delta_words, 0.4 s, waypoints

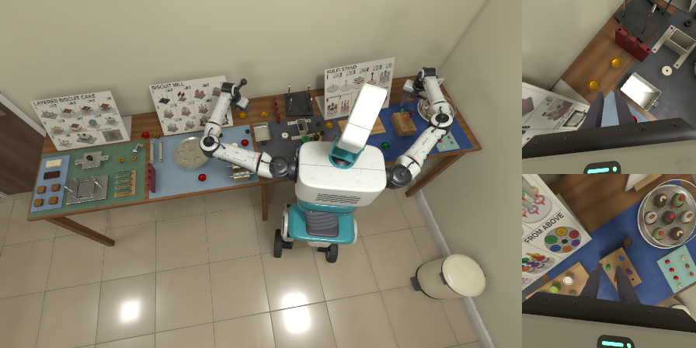R 801 1228 1051, 8 99 13, 86 0 -51, 32. L -113 1211 1015, 21 93 31, 83 0 -56, 26. Base. Camera 2175, -1 89 45, 100 2 0

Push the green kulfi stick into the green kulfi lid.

R left 1 down 48 near 1 tipaway 0 L right 0 B500500500
